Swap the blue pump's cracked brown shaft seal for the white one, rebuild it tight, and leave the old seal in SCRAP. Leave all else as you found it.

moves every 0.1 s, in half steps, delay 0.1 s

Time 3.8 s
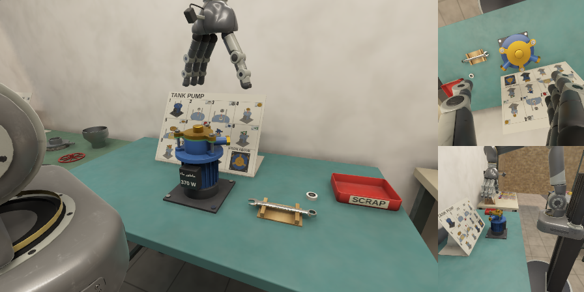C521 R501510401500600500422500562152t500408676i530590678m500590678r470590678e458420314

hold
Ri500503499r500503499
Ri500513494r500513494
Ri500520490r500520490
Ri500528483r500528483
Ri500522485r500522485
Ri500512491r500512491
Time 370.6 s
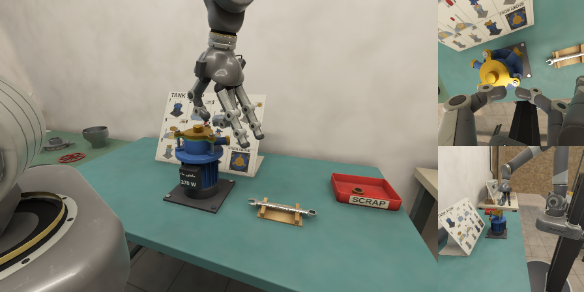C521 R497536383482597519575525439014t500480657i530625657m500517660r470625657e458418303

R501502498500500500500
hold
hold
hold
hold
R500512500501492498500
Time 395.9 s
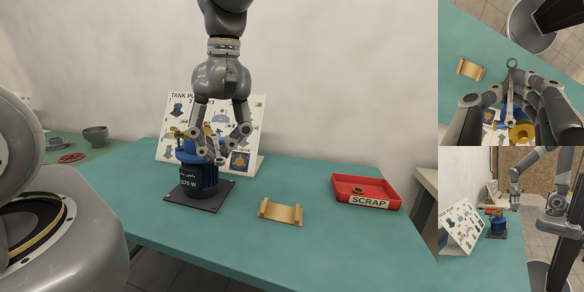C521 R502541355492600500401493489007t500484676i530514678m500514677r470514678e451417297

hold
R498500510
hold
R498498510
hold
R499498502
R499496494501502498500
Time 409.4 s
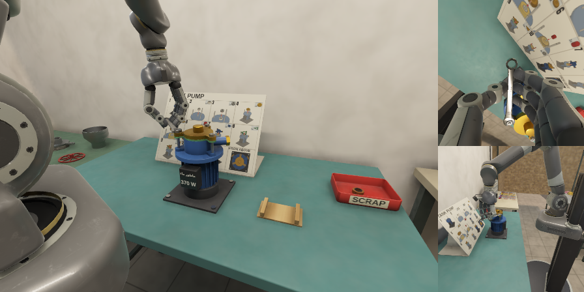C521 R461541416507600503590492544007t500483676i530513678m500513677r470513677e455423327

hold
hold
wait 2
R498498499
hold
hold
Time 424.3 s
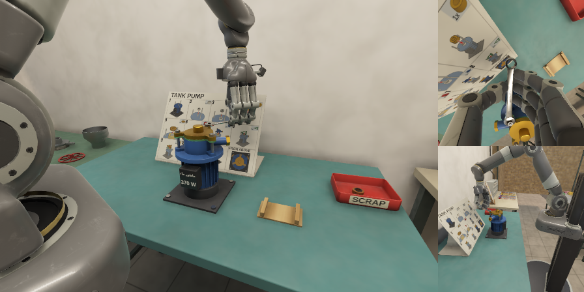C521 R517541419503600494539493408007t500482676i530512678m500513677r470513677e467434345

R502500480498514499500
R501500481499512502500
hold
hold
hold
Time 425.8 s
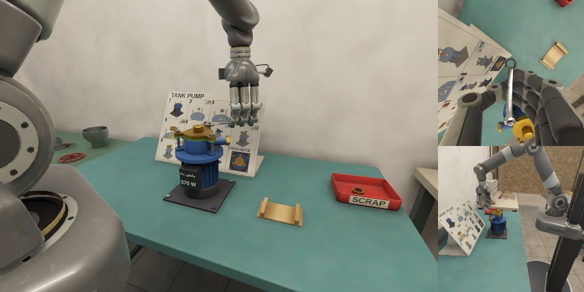C521 R519541414501600494521494403007t500482676i530511678m500513677r470513677e466433343

hold
hold
R496500485499508502500
R498500482499512502500
R497500483497508500500
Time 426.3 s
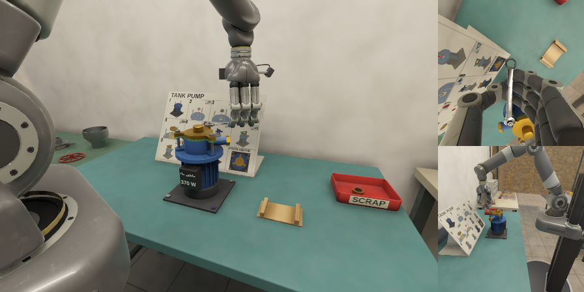C521 R519541413501600494518494402007t500482676i530512678m500513677r470513677e466433342

hold
R495502489499502502500
hold
hold
R496500485499508502500t500527487r500487495
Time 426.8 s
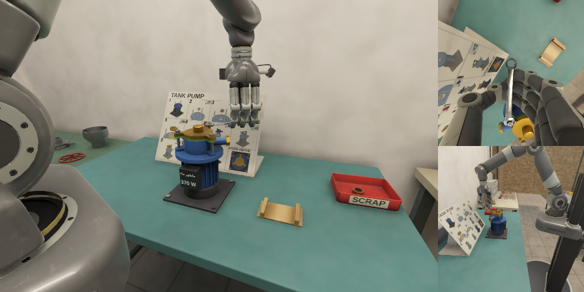C521 R519541412501600494515494401007t500482676i530512678m500513677r470513677e466432342

R497500481499516502500
R495500482
R496500485497504500500
hold
hold
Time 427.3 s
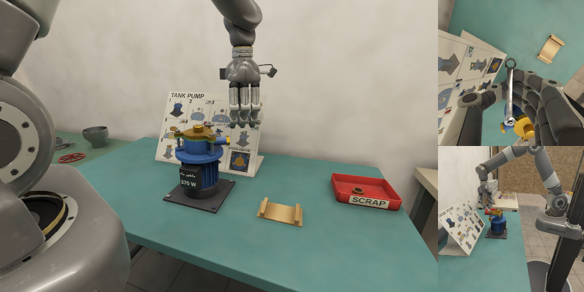C521 R519541411501600493508493401007t500482676i530511678m500512677r470513677e465432341

R492500504499486502500
R491500516499472502500
R490500515500478500500
hold
hold
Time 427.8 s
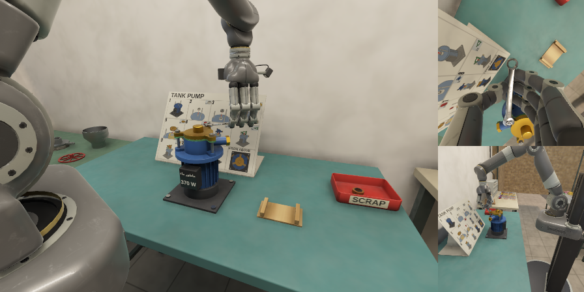C521 R518541413502600493522493403007t500483676i530514678m500514677r470513677e466433343

R501500498
R500500500499500502500
R502500501
R508500503
R511498505
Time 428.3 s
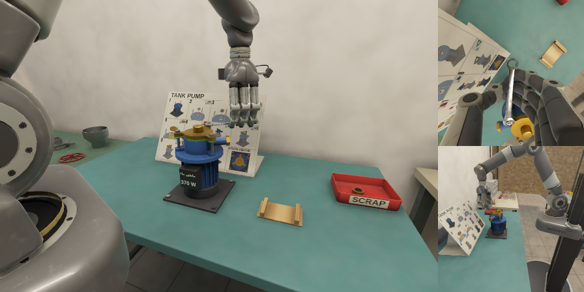C521 R518541413501600493522493403007t500483676i530514678m500514677r470513677e466433343

R514498508
R515496506
R511492505
R505482503500494500500
R498472503500482500500
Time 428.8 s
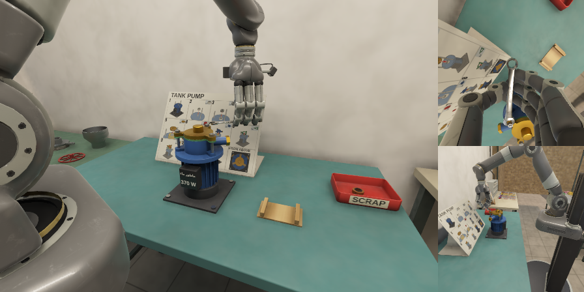C521 R522539415501600493523493403007t500483676i530514678m500514677r470514678e468434344

R490470508502462501500
R478480511502442501500
R470492511501430498500
R461498510500426500500
R454500502500424500500
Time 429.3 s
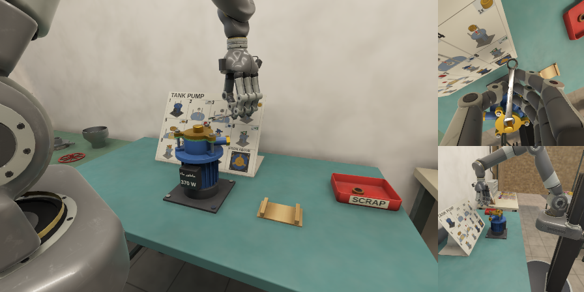C521 R516535417504600495566493425007t500483676i530514678m500514677r470514678e466432341

R449504493500424500500
R450514487500436500500
R465526488500456500500
R481528492500476500500
hold
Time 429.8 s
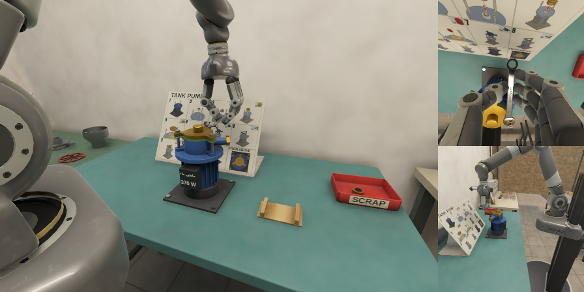C521 R504540415507600498597493475007t500483676i530514678m500514677r470514678e463428335

R498502499
hold
hold
hold
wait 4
R497500490498498499500
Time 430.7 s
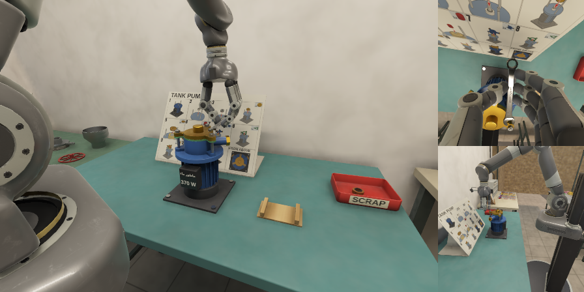C521 R504540415507600498597493475007t500483676i530514678m500514677r470514678e463428335

R494500484
R493500483
R496500485
R498502489
R502500494
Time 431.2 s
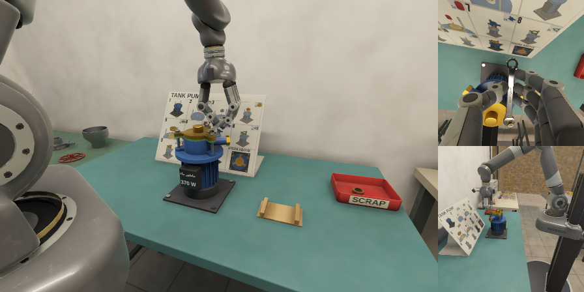C521 R503540411507600498597492476007t500483676i530514678m500514677r470514678e462426332

R508500496499504502500
R513500495499508502500
R522500493500518500500
R527500490501526498500i500486494m500488495
R529500486500530500500
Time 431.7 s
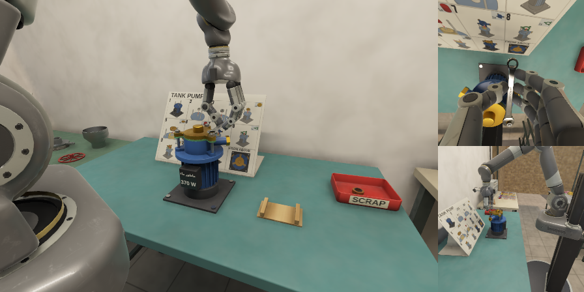C521 R507540410507600497594493466007t500483676i530514678m500514677r470513678e463427333

R528500485500530500500
R519500487500524500500
R510498485500516500500
R505498486500508500500
R498500486500504500500
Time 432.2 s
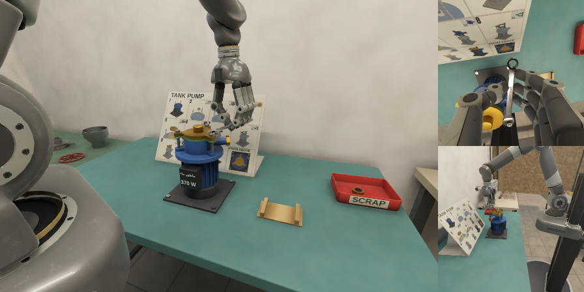C521 R512540407506600496584493445007t500483676i530514678m500514677r470513678e464427333

hold
hold
R496500499
R496498509497496500500
R486498520499484502500
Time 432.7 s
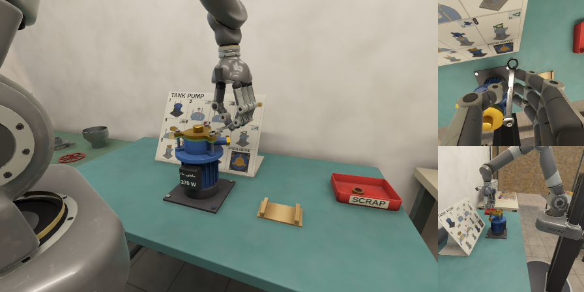C521 R512540407506600496583493444007t500483676i530514678m500514677r470513678e464427333

R479494527500472500500
R482472512500480500500
R488452486
R483452447503504502500
R475464414502510504500
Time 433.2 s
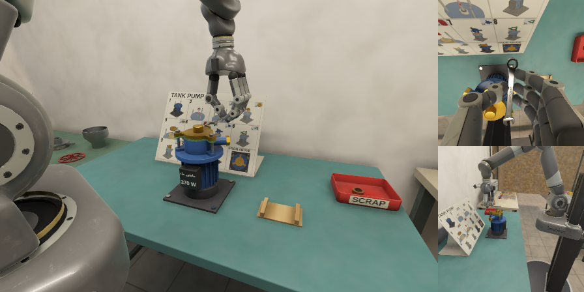C521 R507532405506600497589494455007t500483676i530514678m500514677r470513678e461424327

R470474396501512506500
R470484393503512507500
R470494396503510507500
R472502404501510506500
R479512429
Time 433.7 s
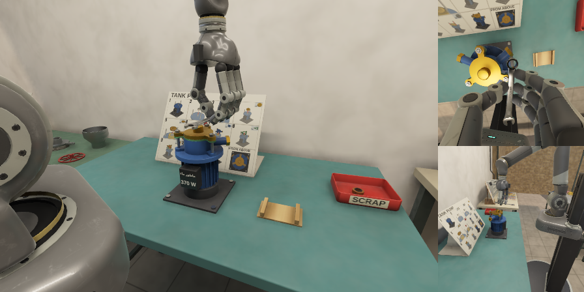C521 R500528379501600500585499447007t500483676i530514678m500514677r470513678e453418305

R488520455498504503500
R495514479
R497504493
hold
hold
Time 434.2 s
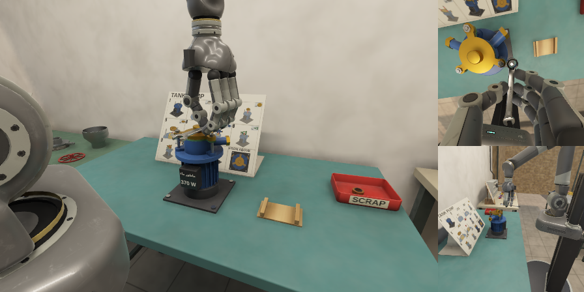C521 R497531371500600500583500444007t500483676i530514678m500514677r470513678e450417297

R502500501
hold
hold
R508488523
R519478550500498497500
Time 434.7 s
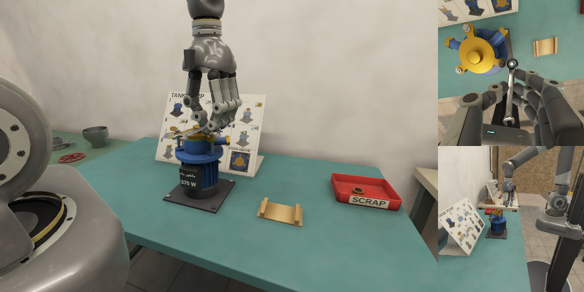C521 R497531371500600500583500444007t500483676i530514678m500514677r470513678e450417297

R529486574498496496500
R535496593498496496500
R538506602498496496500
R538514602496496495500
R536524596496496495500
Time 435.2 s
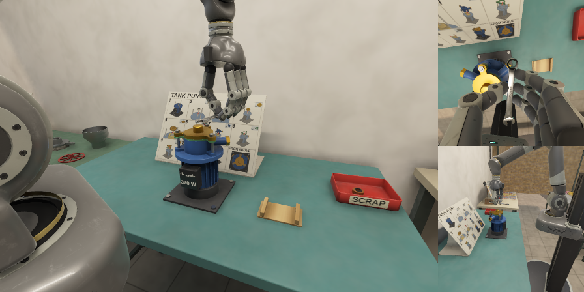C521 R508530398504600496585495448007t500483676i530514678m500514677r470513678e460422322

R533534589499496494500
R524542560
R512542528
R504526508
hold
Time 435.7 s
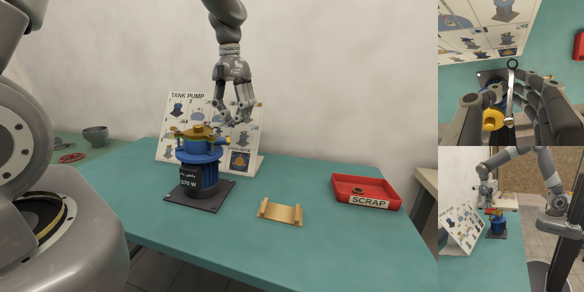C521 R513540412506600495586493449007t500483676i530514678m500514677r470513678e466429337

hold
hold
hold
hold
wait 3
R497502493500498500500
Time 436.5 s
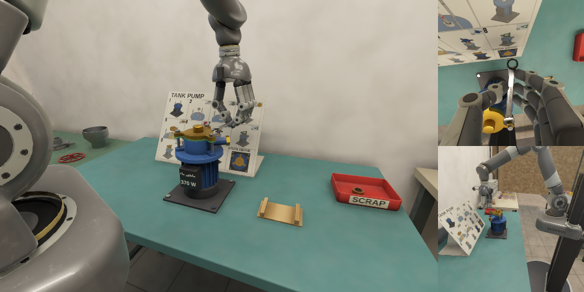C521 R513540412506600496586493449007t500483676i530514678m500514677r470513678e465429336

R494504488499498502500
R490502486
R492502487
R495502489
R500500493
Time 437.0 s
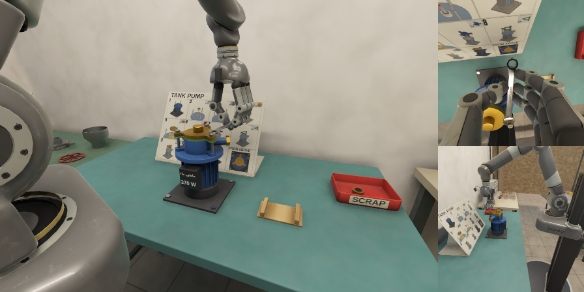C521 R511541409505600496586493450007t500483676i530514678m500514677r470513678e465428334

R506500495498502499500
R511500491498508499500
R516500487500518500500
R524500483500528500500
R527500480500530500500
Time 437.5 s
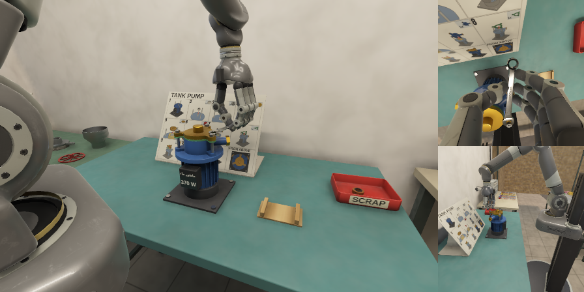C521 R514541406505600495581493441007t500483676i530514678m500514677r470513678e465428334

R522500479500528500500
R514498480500524500500
R509498484500516500500
R502500487500508500500
R497500490500504500500
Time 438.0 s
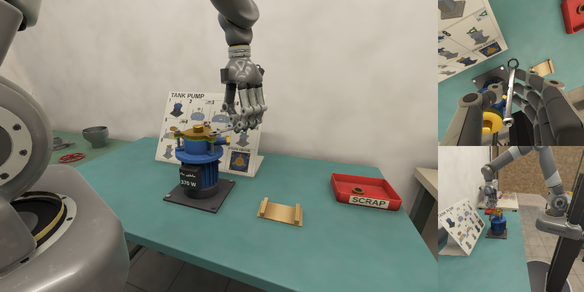C521 R518541401504600494565493425007t500483676i530514678m500514677r470513677e465427333

hold
hold
hold
R498498496
R496498492500502500500
R503500485500512500500
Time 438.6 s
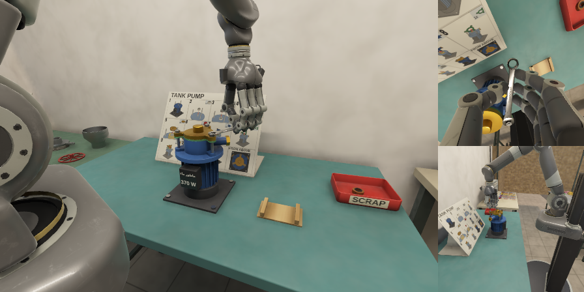C521 R518541400504600494564493423007t500483676i530514678m500514677r470513677e465427331

R512500479499524502500
R516500477499530502500
R516500477500532500500
R513498475500532500500
R510498475500528500500
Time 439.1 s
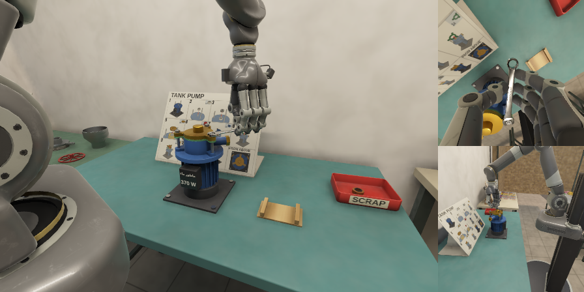C521 R521541394502600493543493410007t500483676i530514678m500514677r470513678e465426330

R506500485500516500500
hold
hold
R504500483498518499500
R509498467500538500500
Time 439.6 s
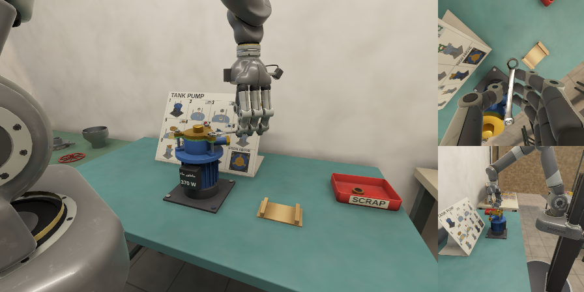C521 R522541391501600493531493405007t500483676i530514678m500514677r470513678e465425329

R509498460500544500500
R506500460500542500500
R502500462500542500500
R499498460499542502500
R493500461499542502500
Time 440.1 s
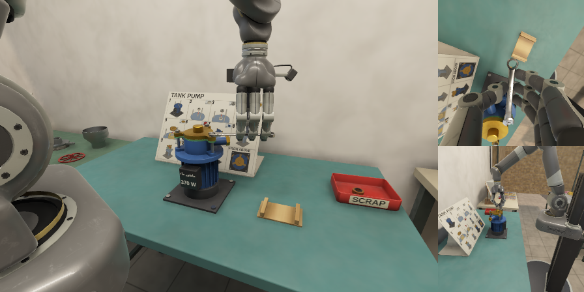C521 R523541380498600493490493401007t500483676i530514678m500514677r470513678e463423324

R492500463500542500500
R489498463500542500500
R487498466498538499500
R491500479497522500500
R497500493499508502500
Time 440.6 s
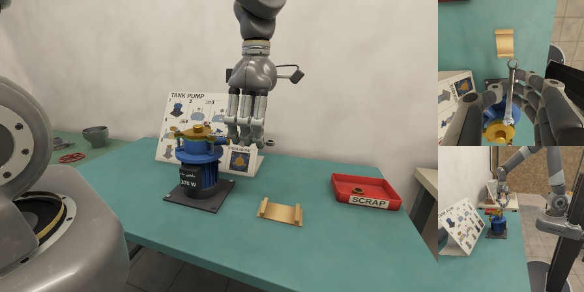C521 R520541371496600494453493412007t500483676i530514678m500514677r470513678e460421318

hold
hold
R494498491500508500500
R490500483500520500500
R487500481500524500500
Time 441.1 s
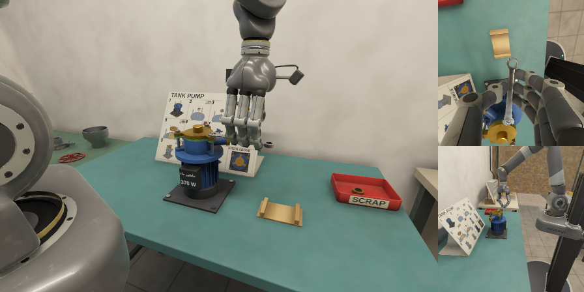C521 R520541370495600494449492414007t500483676i530514678m500514677r470513678e460421317

R488498482500522500500
R492498490500512500500
hold
hold
R502500501500496500500
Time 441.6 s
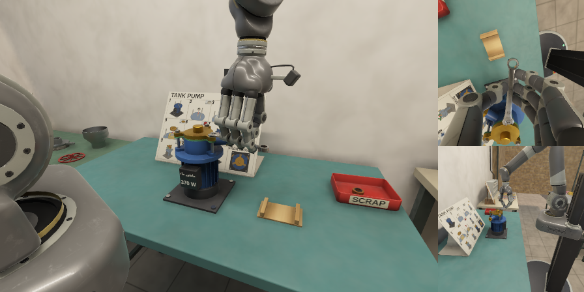C521 R517541366495600495436493423007t500483676i530514678m500514677r470513678e458420314

R503500502500494500500
R503500502
hold
R500498500500498500500
hold
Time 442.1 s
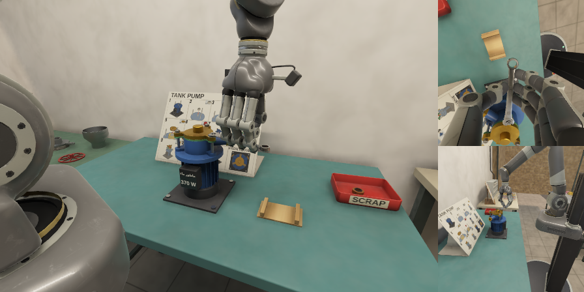C521 R518541367495600495438493422007t500483676i530514678m500514677r470513678e459420315

hold
R504500498
R509500494
R515498493
R515496493
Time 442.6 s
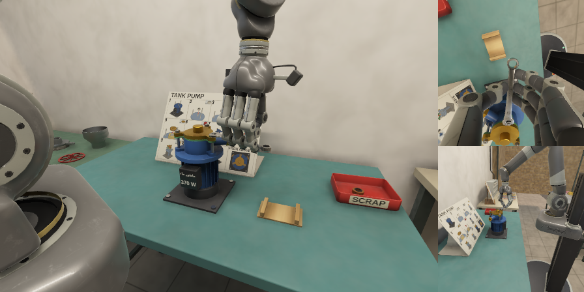C521 R519541366495600495439493421007t500483676i530514678m500514677r470513678e459420315

R512494494
R510488500500496500500
R515478518503480500500
R520474538503460500500
R523482565501436498500
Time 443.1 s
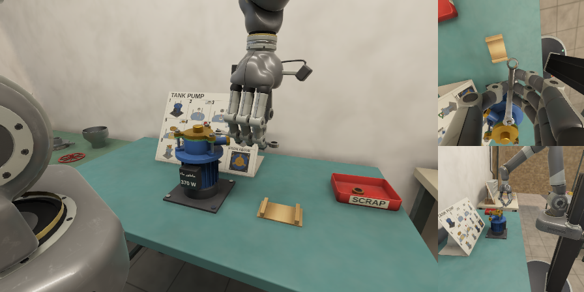C521 R523538367495600495444493417007t500483676i530514678m500514677r470513678e460420315

R522492587501418498500
R514498595500412500500
R501500593500410500500e525522544
R485502592501410498500
R476506586501414498500
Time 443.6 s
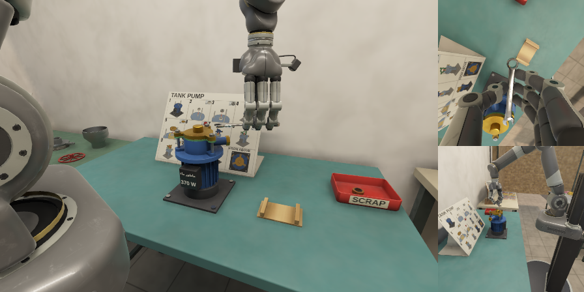C521 R527535390500600493517493402007t500483676i530514678m500514677r470513678e466426328

R472518568500430500500
R476526544500452500500
R488518521501476498500
hold
hold
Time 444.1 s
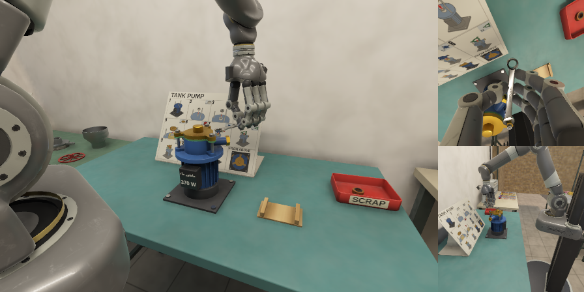C521 R521540406505600494567492426007t500483676i530514678m500514677r470513678e468429336

hold
hold
hold
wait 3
R493500495
R487502491
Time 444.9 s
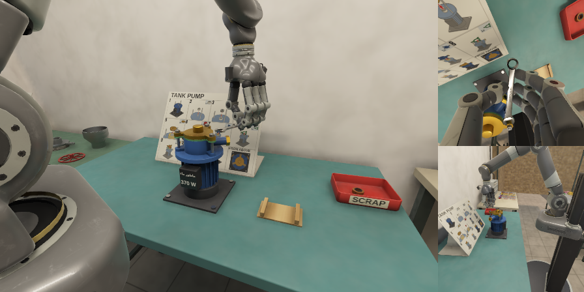C521 R521540406504600494567493426007t500484676i530514678m500514677r470513678e467429335

R485502490
R487502491
R493502493499498502500
R497500493499500502500
R503500492500504500500
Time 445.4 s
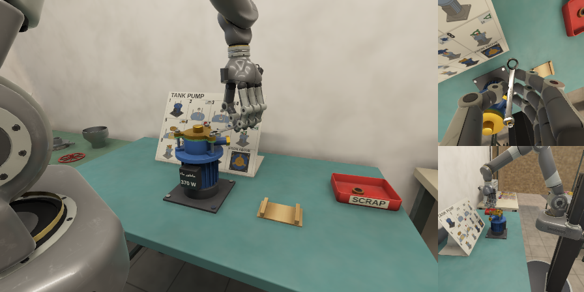C521 R518540403504600494567493426007t500483676i530514678m500514677r470513678e466428334

R508500489500508500500
R513500482500518500500t500525488i500485494
R517500475500528500500
R518498471500530500500
R515498471500530500500
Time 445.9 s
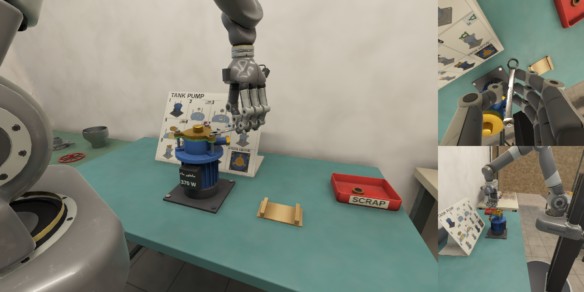C521 R521541399503600494556493418007t500483676i530514678m500514677r470513678e466427332

R509500477500522500500
R503500485499514502500
R498500489499508502500
R496500492500504500500
R496498495
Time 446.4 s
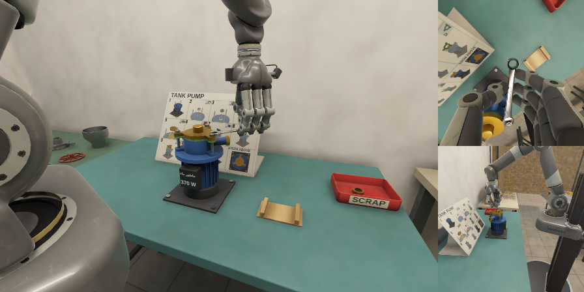C521 R522541394501600493539493408007t500483676i530514678m500514677r470513677e466426330

hold
R500500500
hold
hold
R497498498
R496498495500504500500
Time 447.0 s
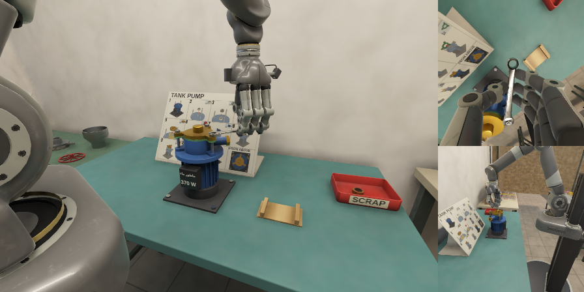C521 R522541393502600493538493408007t500483676i530514678m500514677r470513678e466426330

R502498480500522500500
R509500462500542500500
R509500455500550500500
R504500452499552502500
R499500453499550502500
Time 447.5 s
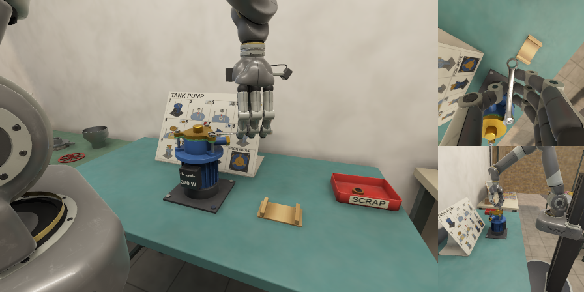C521 R523541385500600493507493400007t500483676i530514678m500514677r470513678e464425327

R496500453500550500500
R491498454498550499500
R488498458497546500500
R491500474499528502500
hold
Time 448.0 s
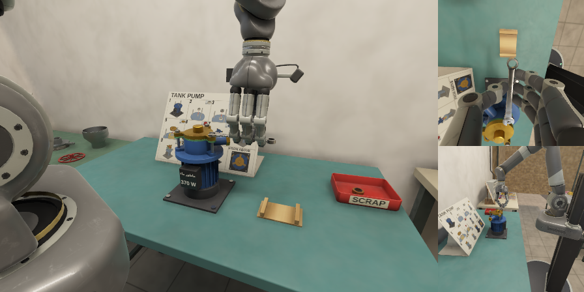C521 R521540373496600494462493408007t500483676i530514678m500514677r470513678e462422320

hold
R498500499500500500500
hold
hold
R495500489500510500500
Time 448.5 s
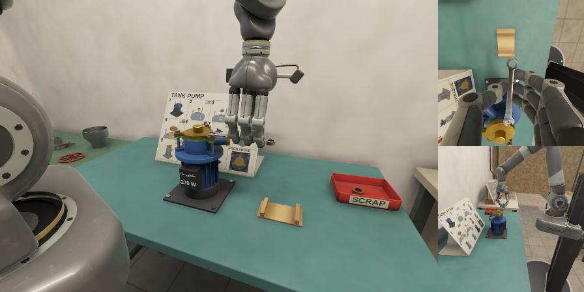C521 R521541373496600494460493409007t500483676i530514678m500514677r470513678e461421319

R491500479500522500500
R486498475500528500500
R484498477500528500500
R483500479499528502500
R483500479499526502500
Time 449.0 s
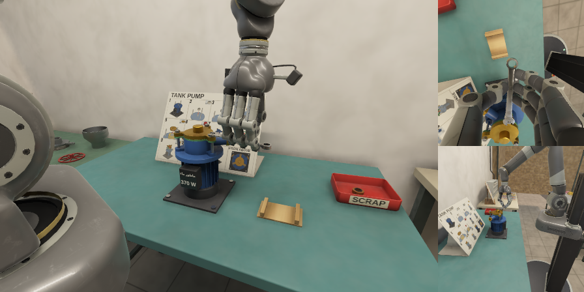C521 R518541368495600496440493420007t500483676i530514678m500514677r470513678e459420315

R489500488500514500500
R495498494498504499500
hold
R498500499
hold
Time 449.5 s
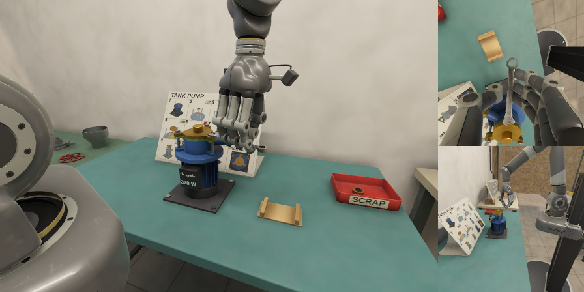C521 R516541366495600495432493427007t500483676i530514678m500514677r470513678e458419312

R502500504500492500500
R505500506500486500500
R505500506
R503500502500496500500
R500498500
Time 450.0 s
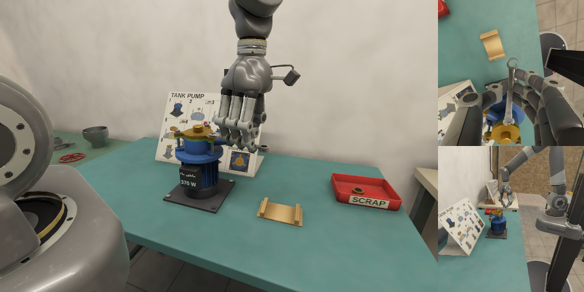C521 R517541367495600495437493423007t500483676i530514678m500514677r470513678e459420314

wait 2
R500500500
R501500498
R508498496
R512498494
R515498493
